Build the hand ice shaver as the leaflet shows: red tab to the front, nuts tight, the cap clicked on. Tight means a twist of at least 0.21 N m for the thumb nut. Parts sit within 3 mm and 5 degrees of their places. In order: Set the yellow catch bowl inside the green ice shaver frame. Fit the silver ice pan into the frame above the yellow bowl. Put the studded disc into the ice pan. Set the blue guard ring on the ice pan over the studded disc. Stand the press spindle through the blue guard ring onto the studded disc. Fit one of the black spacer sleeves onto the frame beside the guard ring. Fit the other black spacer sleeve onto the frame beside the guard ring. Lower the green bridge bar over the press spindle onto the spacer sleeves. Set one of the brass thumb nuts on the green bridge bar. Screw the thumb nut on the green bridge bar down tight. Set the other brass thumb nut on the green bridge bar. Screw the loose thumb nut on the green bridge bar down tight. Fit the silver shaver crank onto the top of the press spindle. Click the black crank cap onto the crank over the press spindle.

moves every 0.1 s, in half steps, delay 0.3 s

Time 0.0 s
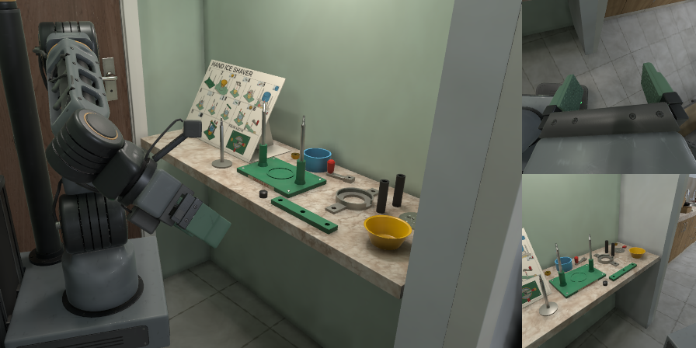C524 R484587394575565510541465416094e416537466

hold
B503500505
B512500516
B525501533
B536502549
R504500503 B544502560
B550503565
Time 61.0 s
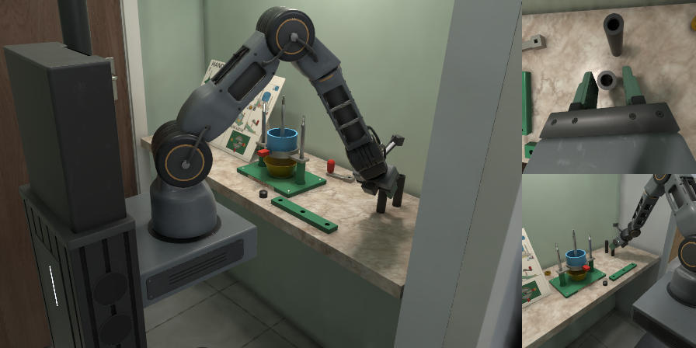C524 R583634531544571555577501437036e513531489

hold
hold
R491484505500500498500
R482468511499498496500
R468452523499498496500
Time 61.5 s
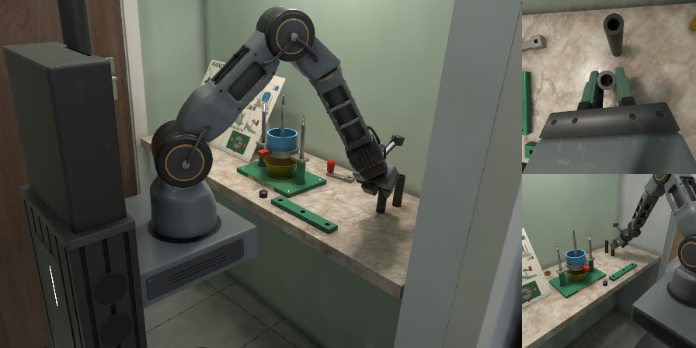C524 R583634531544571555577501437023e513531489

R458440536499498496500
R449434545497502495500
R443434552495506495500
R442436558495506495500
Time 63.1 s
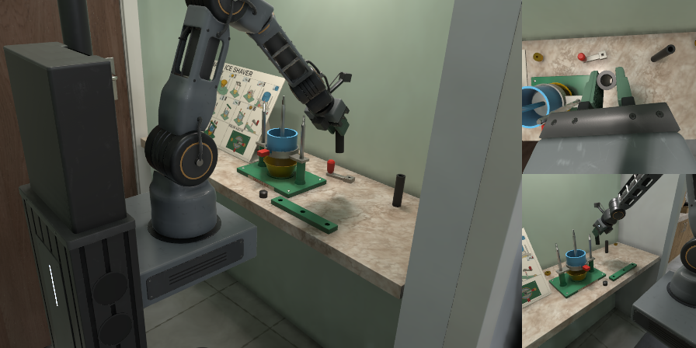C524 R556602558553571547572491431023e480514490

R444454564502508500500
R441454570502508500500
R438454571504508503500
R438456571505508505500
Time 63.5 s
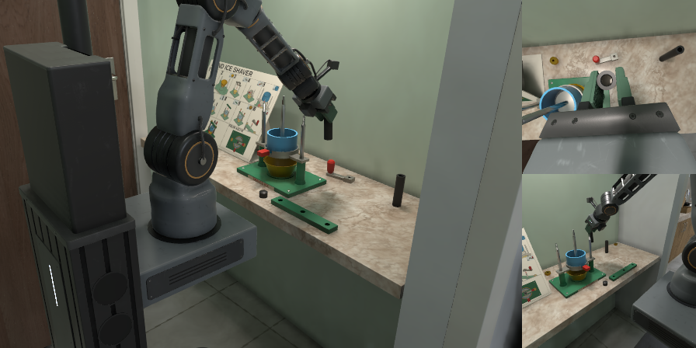C524 R547595567555570545569491428023e476513490

R438456571505508507500
R436458573505508507500
R434462571505506507500
R435470565505500505500
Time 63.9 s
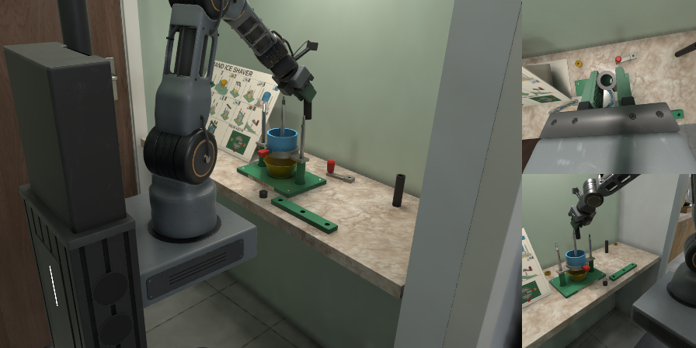C524 R536586581557570543565494424023e472513493

R441476556504496503500
R452488535502494500500
R467498517500494500500
R483502505
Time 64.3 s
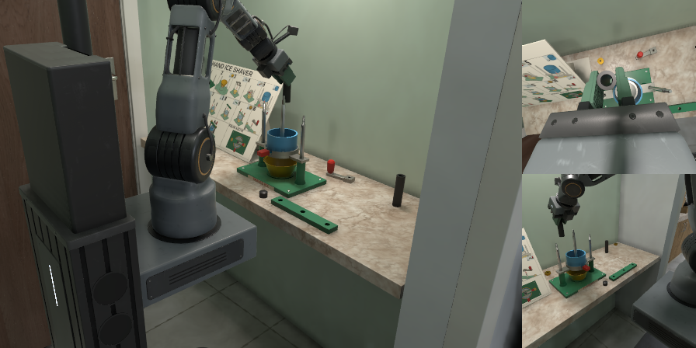C524 R520577597555571543562499422023e470514498

hold
R500500500
hold
R498498500
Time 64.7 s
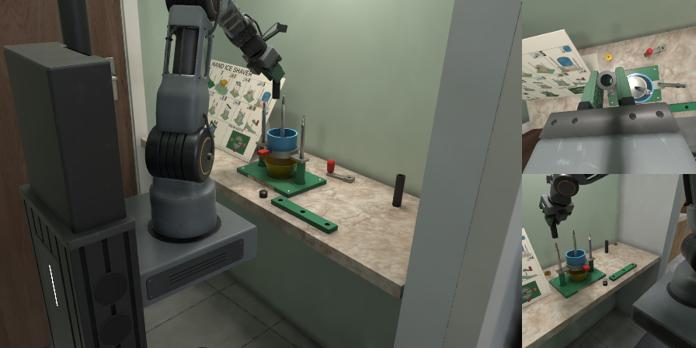C524 R514577601554571545565500424023e468515500

R484500496
R469502491
R461504490
R463506490
R477514492
R490520496
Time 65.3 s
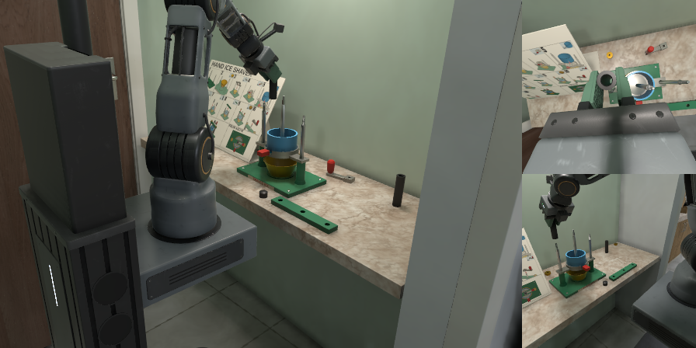C524 R512577600554571545565500424023e467514499

R498528500
R500530500
R502528500
R502526500
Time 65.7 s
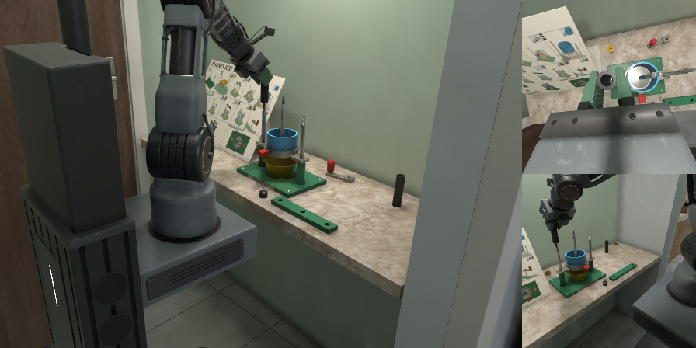C524 R505579598554571545565500424023e466514498

R500528500
R500534500
R500552500
R500568498
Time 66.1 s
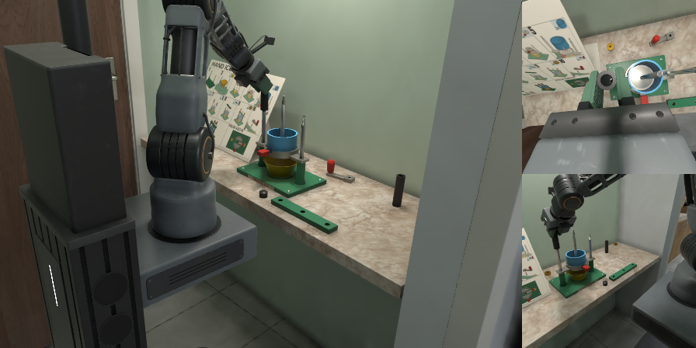C524 R505586599553571545565500424023e466515500

R500574500
R500572500
R500556500
R500540500
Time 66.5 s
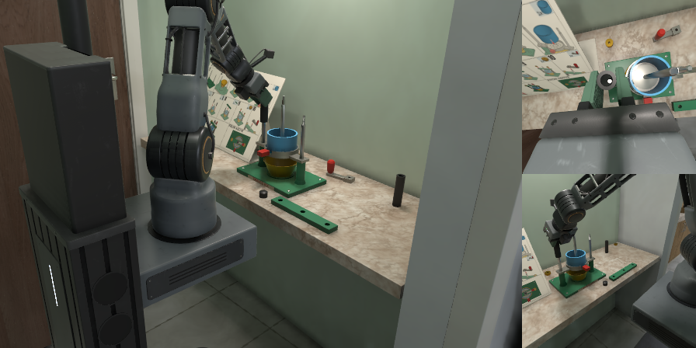C524 R505597598553572545565500424023e467517505

R500526500
R500518500502500500516
R500510500
hold
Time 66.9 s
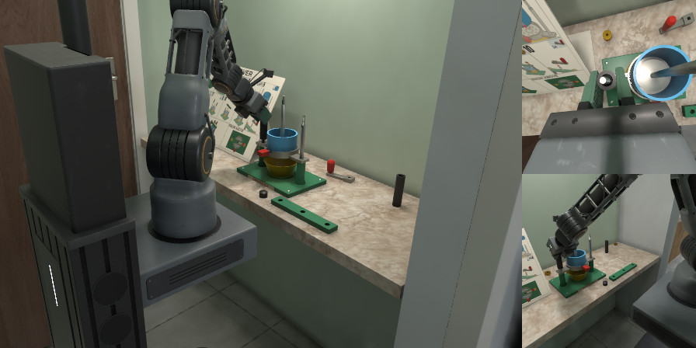C524 R505609598553572545565500424023e468520511

hold
hold
hold
hold
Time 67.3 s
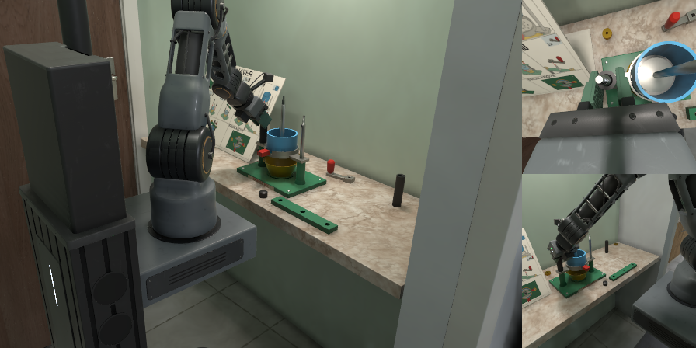C524 R505612598553571546565500424027e468520512

hold
R495482495
R490464488
R483450481
R480444475
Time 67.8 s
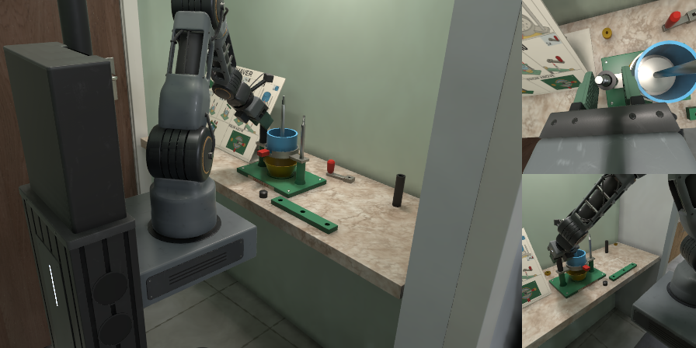C524 R505612598553571546565500424039e468521513

R482452471
R489468468498500500515
R501484456498502500500
R514492437500506500500
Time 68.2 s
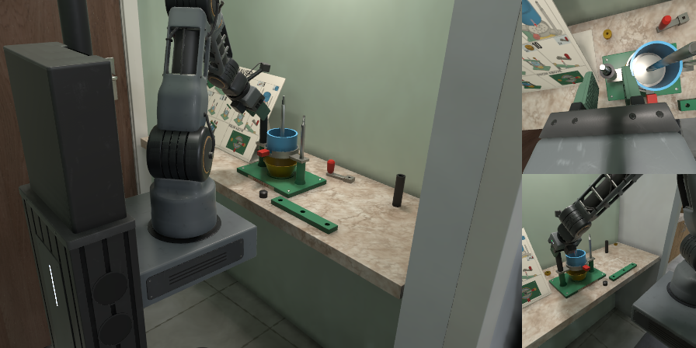C524 R502602595553571546565500424039e466516504

R529500419500510500500
R542510411500512500500
R555520409500516500500
R560524414500520500500
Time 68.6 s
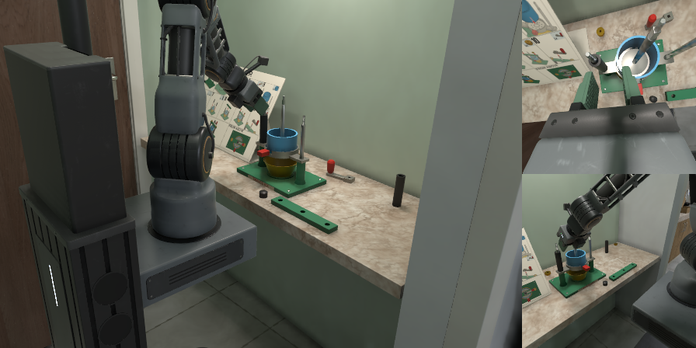C524 R502597585554571544564500423043e465513494

R567526419500522500500
R574526425500522498500
R579528431500520498500
R582530438498520500500
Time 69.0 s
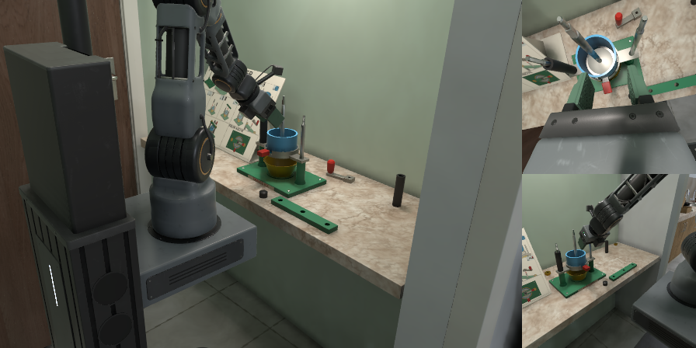C524 R511600568558571540556500417054e465511484

R587530445498522500500
R591528451500522498500
R594528458500520498500
R599526463500520498500
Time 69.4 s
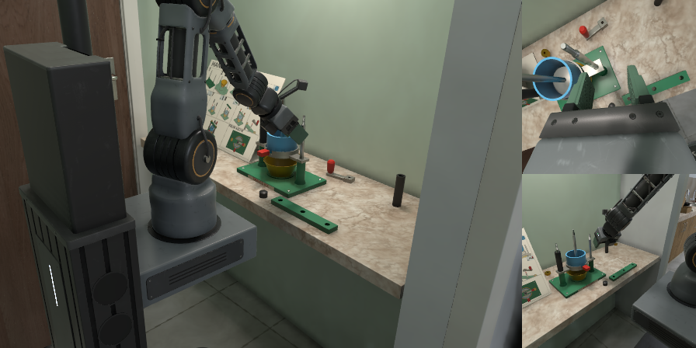C524 R529607551564571529541500409054e468511484

R602524469500520498500
R603524477500520498500
R604522484500522498500
R607520490500522500500
